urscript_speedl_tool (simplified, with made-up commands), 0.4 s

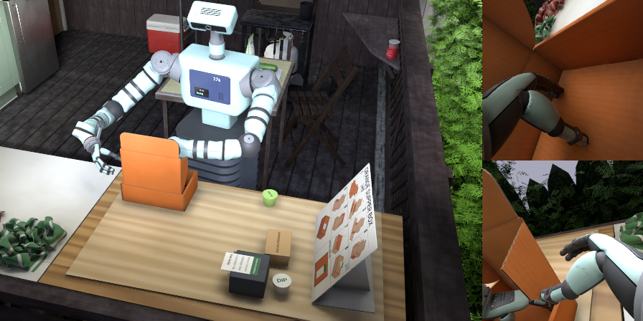R -420 1107 1573, 90 38 -21, -23 -1 -97, 63, tips 12 2 104, 18 77 105, 3 77 105. L -305 1240 1582, -1 100 -2, 79 2 61, 75, tips 13 4 105, 17 -83 105, 3 -83 105. Base. Camera 1263, 2 56 83, 100 -4 0

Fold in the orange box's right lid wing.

right: speedl(in_tool([0.033, -0.002, 0.076, 0.00, 0.00, 0.00]), a=5)
right: rq_move(141)
right: set_thumb([0.003, 0.055, -0.004])
right: set_index([0.000, -0.035, -0.001])
right: set_middle([0.000, -0.021, -0.001])
left: speedl(in_tool([0.000, 0.000, 0.000, 0.00, 0.00, 0.00]), a=5)
left: rq_move(9)
left: set_thumb([0.000, 0.000, 0.000])
left: set_index([0.000, 0.000, 0.000])
left: set_middle([0.000, 0.000, 0.000])
set_base([0.000, 0.000, 0.000])
